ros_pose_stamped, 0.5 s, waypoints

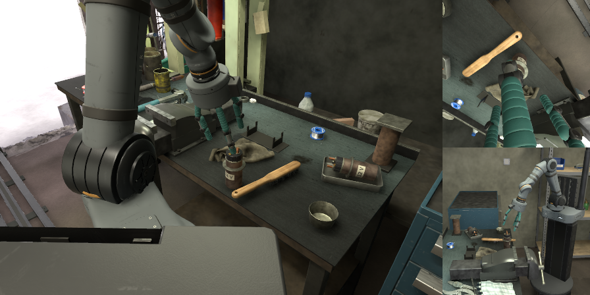R 534 -81 181, 22 -23 -95, -66 68 -32, 92. Base. Camera -162 -91 599, 84 3 -54, 3 -100 -1
pose: {position: {x: 0.5342, y: -0.0811, z: 0.1815}, orientation: {x: -0.373, y: 0.913, z: -0.151, w: 0.060}}
gripper: {position: 0.0918}
base: {forward: 0.0000, left: 0.0000, turn_left: 0.000}

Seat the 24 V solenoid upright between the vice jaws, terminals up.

pose: {position: {x: 0.5552, y: -0.0987, z: 0.1031}, orientation: {x: -0.385, y: 0.909, z: -0.149, w: 0.061}}
gripper: {position: 0.0716}
